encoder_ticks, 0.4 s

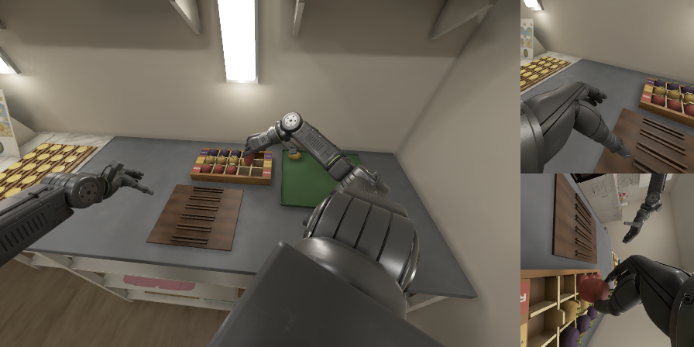R joints -6 57 23 80 106 -68 -110, 477 -517 992, 62 -6 -78, 31 93 18, 19, tips 12 17 104, 13 60 105, 6 38 53, -9 36 47, -18 35 43. L joints 91 -2 -111 57 97 -25 63, 615 -185 1032, -19 -58 -80, -97 22 7, 81, tips 13 10 103, 18 -89 104, 3 -90 105, -11 -90 102, -24 -88 86. Torso joints 799. Base. Head -54 45. Camera 102 -69 1472, 41 -57 -71, -81 -59 0
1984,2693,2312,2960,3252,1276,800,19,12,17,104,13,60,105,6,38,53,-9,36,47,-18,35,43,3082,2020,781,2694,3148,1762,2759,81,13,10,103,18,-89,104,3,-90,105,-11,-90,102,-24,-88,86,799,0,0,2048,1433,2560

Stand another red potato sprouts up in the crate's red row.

2043,2703,2203,2941,3231,1277,640,4,15,38,99,15,42,100,6,38,53,-9,36,47,-18,35,43,3084,2021,781,2697,3148,1761,2762,81,13,10,103,18,-89,104,3,-90,105,-11,-90,102,-24,-88,86,798,0,0,2048,1433,2560
